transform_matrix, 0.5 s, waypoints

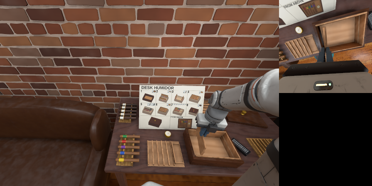R 409 -35 177, 0 -1 -100, 8 -100 1, 5. Base. Camera 5 175 707, 74 22 -64, 29 -96 0
matrix: 0.997 0.080 -0.002 0.409 0.080 -0.997 -0.008 -0.035 -0.003 0.008 -1.000 0.177; gripper: 0.005
base: 0.000 0.000 0.000

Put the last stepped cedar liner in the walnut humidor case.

matrix: 0.976 0.216 0.000 0.403 0.216 -0.976 -0.010 -0.016 -0.002 0.009 -1.000 0.176; gripper: 0.000
base: 0.000 0.000 -0.001
